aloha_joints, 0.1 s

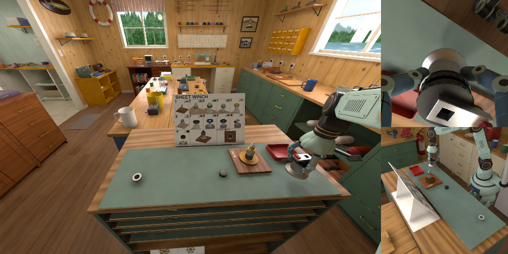R joints 35 9 91 7 70 -128, 390 -253 114, 1 -1 -100, -2 100 -1, 48, tips 0 -31 146, 28 16 147, -28 16 146. Torso joints 155. Base. Head -2 34. Camera 71 206 523, 82 -3 -57, -4 -100 0
[0.603, 0.156, 1.586, 0.118, 1.227, -2.228, 0.34, 0.000, -0.031, 0.146, 0.028, 0.016, 0.147, -0.028, 0.016, 0.146, 0.155, 0.000, 0.000, 0.000, -0.039, 0.602]

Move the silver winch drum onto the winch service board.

[0.603, 0.153, 1.582, 0.118, 1.233, -2.228, 0.23, 0.000, -0.016, 0.141, 0.007, 0.004, 0.138, -0.008, 0.005, 0.138, 0.155, 0.000, 0.000, 0.000, -0.039, 0.602]
